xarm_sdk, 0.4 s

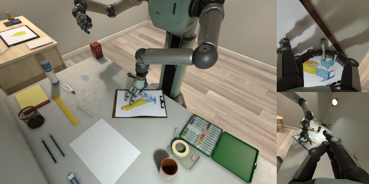R 510 -266 342, 25 97 -7, 88 -20 43, 0, tips 0 24 137, 23 9 155, 0 31 156, -23 9 155. L 469 96 5, 6 -8 -100, -100 -6 -6, 5, tips 0 14 129, 23 -92 138, 0 -8 131, -23 -95 135. Camera 941 553 722, -49 -48 -73, -70 72 0
right.set_servo_cartesian([510.3, -266.2, 342.0, 99.2, -64.4, 157.3])
right.set_gripper_position(0)
right.move_thumb(0.0, 23.5, 136.6)
right.move_index(23.0, 9.2, 155.5)
right.move_middle(0.0, 31.2, 156.2)
right.move_ring(-23.0, 9.2, 155.5)
left.set_servo_cartesian([469.1, 96.3, 4.8, -176.8, -4.7, -87.1])
left.set_gripper_position(33)
left.move_thumb(0.0, 14.3, 128.8)
left.move_index(23.0, -91.7, 138.2)
left.move_middle(0.0, -8.3, 130.7)
left.move_ring(-23.0, -95.4, 135.4)

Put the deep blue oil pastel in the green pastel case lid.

right.set_servo_cartesian([510.4, -266.2, 341.9, 99.3, -64.3, 157.2])
right.move_thumb(0.0, 32.4, 129.3)
right.move_index(23.0, 8.6, 155.1)
right.move_middle(0.0, 15.7, 154.4)
right.move_ring(-23.0, 8.6, 155.1)
left.set_servo_cartesian([468.3, 97.1, 9.1, -177.2, -4.8, -87.0])
left.set_gripper_position(0)
left.move_thumb(0.0, 11.2, 127.3)
left.move_index(23.0, -91.1, 138.6)
left.move_middle(0.0, -2.8, 127.3)
left.move_ring(-23.0, -91.5, 138.5)
